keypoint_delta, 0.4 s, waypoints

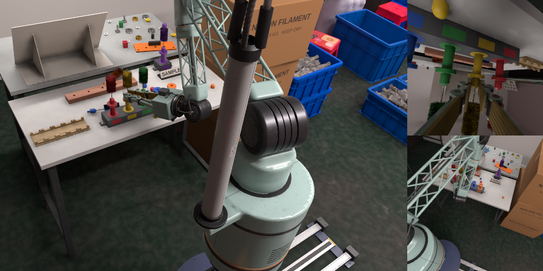R -206 974 1308, -84 24 49, -50 -1 -86, 18. Base. Camera 1858, 8 67 74, 99 -11 0

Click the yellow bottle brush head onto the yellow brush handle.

R500500500508500512493499487 B500500500
